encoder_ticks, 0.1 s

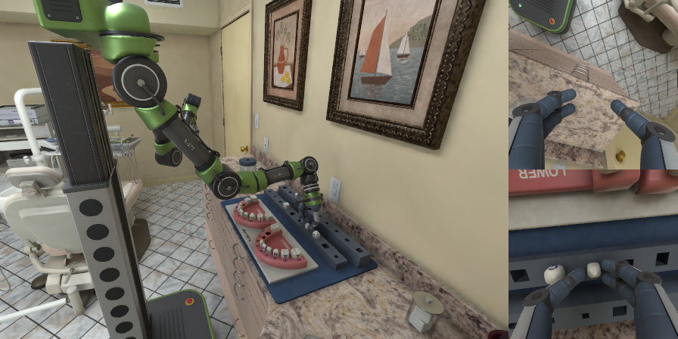R joints -4 28 68 -36 -97 -91, 635 -240 64, 0 7 -100, 0 100 7, 23, tips 0 -21 145, 12 20 146, -12 20 147. L joints 47 8 133 -37 -108 -140, 303 554 269, 5 9 -99, -31 95 7, 50, tips 0 34 146, 12 -33 146, -12 -33 146. Torso joints 721. Base. Camera 108 -921 634, 35 86 -37, 93 -38 1
2007,2365,2820,1637,950,1018,23,0,-21,145,12,20,146,-12,20,147,2582,2143,3557,1622,815,457,50,0,34,146,12,-33,146,-12,-33,146,721,0,0,2048

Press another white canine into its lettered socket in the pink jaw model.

2006,2364,2811,1638,959,1026,14,0,-16,145,12,15,146,-12,15,147,2582,2143,3557,1622,816,457,50,0,33,145,12,-33,146,-12,-33,146,721,0,0,2048
